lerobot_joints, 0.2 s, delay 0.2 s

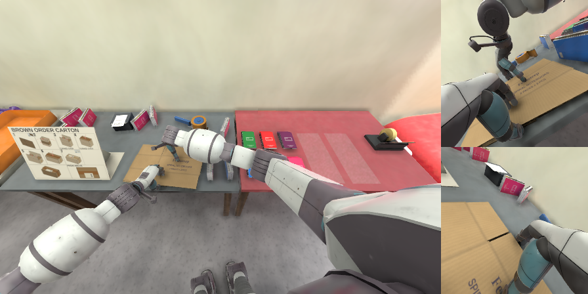R joints 55 11 -66 76 19 -67 51, 728 119 24, -6 -1 -100, 98 17 -6, 119, tips 21 -10 151, 30 130 153, 6 130 154. L joints 19 53 -45 115 5 -39 50, 551 209 31, 25 -8 -97, -92 30 -26, 46, tips 20 -22 154, 30 -88 155, 6 -88 154. Torso joints 555. Base. Head -14 52. Camera 116 -19 769, 60 -15 -78, -25 -97 0
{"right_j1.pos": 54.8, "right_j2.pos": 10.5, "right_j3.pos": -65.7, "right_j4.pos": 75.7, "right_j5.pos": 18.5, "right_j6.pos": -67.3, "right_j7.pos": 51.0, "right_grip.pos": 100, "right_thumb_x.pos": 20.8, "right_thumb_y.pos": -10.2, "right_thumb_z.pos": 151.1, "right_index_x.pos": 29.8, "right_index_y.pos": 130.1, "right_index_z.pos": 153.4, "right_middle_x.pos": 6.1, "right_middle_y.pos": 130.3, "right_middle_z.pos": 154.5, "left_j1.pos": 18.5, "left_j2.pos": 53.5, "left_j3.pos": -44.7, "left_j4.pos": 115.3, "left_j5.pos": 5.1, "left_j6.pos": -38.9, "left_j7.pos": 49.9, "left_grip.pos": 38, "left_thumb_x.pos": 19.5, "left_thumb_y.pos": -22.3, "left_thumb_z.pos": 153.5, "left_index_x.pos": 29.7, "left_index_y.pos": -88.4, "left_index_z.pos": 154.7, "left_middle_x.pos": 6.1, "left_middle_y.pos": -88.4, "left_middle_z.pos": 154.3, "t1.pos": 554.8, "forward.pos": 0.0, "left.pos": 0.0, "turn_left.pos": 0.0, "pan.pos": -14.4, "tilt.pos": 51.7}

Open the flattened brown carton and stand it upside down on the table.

{"right_j1.pos": 54.8, "right_j2.pos": 10.2, "right_j3.pos": -65.7, "right_j4.pos": 74.7, "right_j5.pos": 19.3, "right_j6.pos": -67.1, "right_j7.pos": 50.6, "right_grip.pos": 88, "right_thumb_x.pos": 23.7, "right_thumb_y.pos": -9.2, "right_thumb_z.pos": 151.1, "right_index_x.pos": 29.6, "right_index_y.pos": 129.3, "right_index_z.pos": 153.3, "right_middle_x.pos": 6.0, "right_middle_y.pos": 123.2, "right_middle_z.pos": 156.1, "left_j1.pos": 19.0, "left_j2.pos": 52.7, "left_j3.pos": -44.5, "left_j4.pos": 114.4, "left_j5.pos": 4.7, "left_j6.pos": -38.2, "left_j7.pos": 49.8, "left_grip.pos": 25, "left_thumb_x.pos": 22.6, "left_thumb_y.pos": -36.9, "left_thumb_z.pos": 152.1, "left_index_x.pos": 29.7, "left_index_y.pos": -88.5, "left_index_z.pos": 154.7, "left_middle_x.pos": 6.1, "left_middle_y.pos": -88.5, "left_middle_z.pos": 154.4, "t1.pos": 553.7, "forward.pos": 0.1, "left.pos": 0.0, "turn_left.pos": 0.0, "pan.pos": -14.5, "tilt.pos": 51.7}
